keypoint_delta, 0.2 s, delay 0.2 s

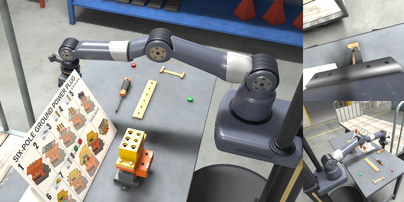R -294 1025 1149, -13 99 3, 23 0 97, 10. Base. Camera 1893, 3 68 74, 100 -4 0

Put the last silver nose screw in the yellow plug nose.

R539463499504501501496501494 B500500500
